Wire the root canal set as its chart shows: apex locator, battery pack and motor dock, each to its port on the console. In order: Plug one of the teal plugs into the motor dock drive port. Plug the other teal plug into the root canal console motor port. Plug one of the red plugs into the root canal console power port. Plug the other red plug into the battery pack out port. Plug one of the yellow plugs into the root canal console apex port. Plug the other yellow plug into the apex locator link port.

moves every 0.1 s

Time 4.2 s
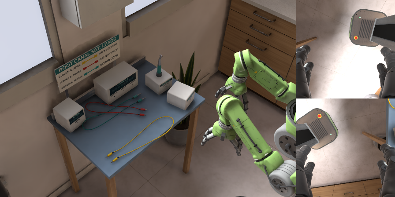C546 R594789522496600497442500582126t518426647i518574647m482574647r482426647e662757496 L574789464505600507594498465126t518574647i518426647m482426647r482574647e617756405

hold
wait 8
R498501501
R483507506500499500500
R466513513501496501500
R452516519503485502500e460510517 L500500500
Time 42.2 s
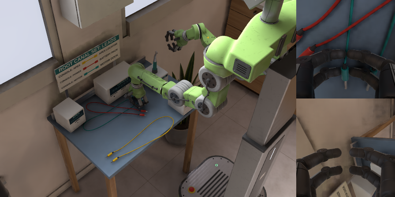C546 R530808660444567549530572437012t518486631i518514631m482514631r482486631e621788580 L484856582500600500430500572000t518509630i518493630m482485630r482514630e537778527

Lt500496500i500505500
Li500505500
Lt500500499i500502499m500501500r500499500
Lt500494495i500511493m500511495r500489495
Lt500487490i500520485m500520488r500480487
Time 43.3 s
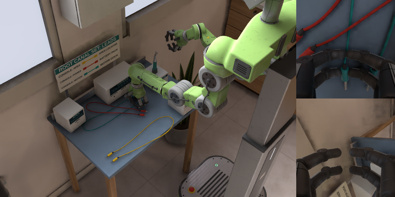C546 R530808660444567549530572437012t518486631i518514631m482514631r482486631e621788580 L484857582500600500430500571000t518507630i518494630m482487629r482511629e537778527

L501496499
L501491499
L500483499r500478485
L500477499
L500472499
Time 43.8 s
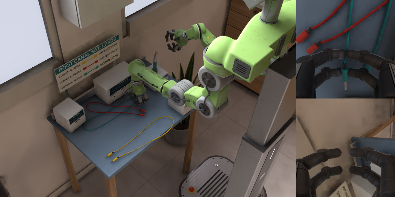C546 R530808660444567549530572437012t518486631i518514631m482514631r482486631e621788580 L484849582500600500430500572000t518507630i518494631m482487629r482511628e538777527

L501472499
L501481500
L501493500
hold
hold
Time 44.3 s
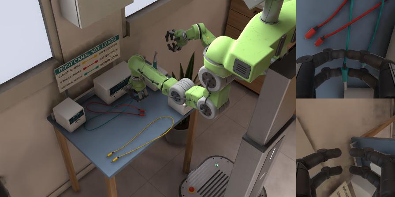C546 R530808660444567549530572437012t518486631i518514631m482514631r482486631e621788580 L484843582500600500430500572000t518507630i518494631m482487629r482511628e538774526

hold
hold
R495508492493498494500 L504479500500491500500
R488518485486495488500 L509461502500481500500
R481524479480492484500 L523460509500471500500
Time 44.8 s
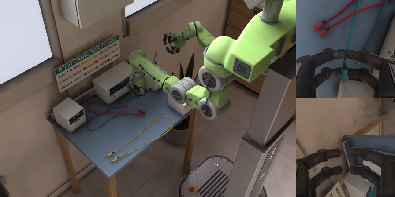C546 R527814656450578538540560431012t518486631i518514631m482514631r482486631e617786583 L486833583500600501419499558000t518507630i518494631m482487629r482511628e539772526

R478529475476490481500 L538472514499465499500
R476529472474489481500 L550484518499462499500
R476527471475489482500 L556493521499462500500t500483487
R480524476478491485500 L559499521500462500500
R487521483482493489500 L558501521500462499500e519507503
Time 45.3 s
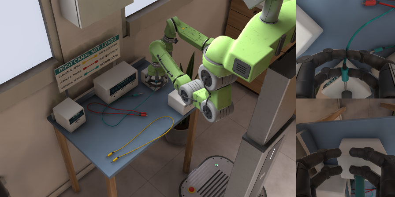C546 R516829642475597494565512425012t518486631i518514631m482514631r482486631e595773598 L512828593499600500400499496000t518507630i518494631m482487629r482511628e549775525

R494519490487495492500 L555505519500463499500
R499516496491497495500 L549511517500465499500
R501513500 L536518512501472499500
R502511500 L523524507501479499500
R501510499 L513528503501485499500
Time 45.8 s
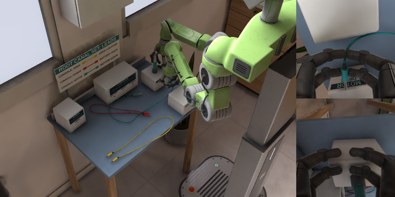C546 R515836640481597482568500427012t518486631i518514631m482514630r482486630e587768604 L531837600500600499415499448000t518507630i518494631m482487629r482511628e556781527

R501509499 L506529501500488499500
R501509499 L503528500500491500500
R501509499 L501526500501493500500
Rm500500502 L500517500501496500500
Rr500499503
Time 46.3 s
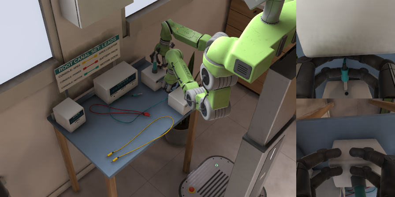C546 R514837641480596482568500426012t518486631i518514631m482515629r482487629e587768605 L532848600500600500422500437000t518507630i518494631m482487629r482511628e556786527

Rm500499503
hold
Rm500499504
Rr500498504
Rm500499504 L499500500
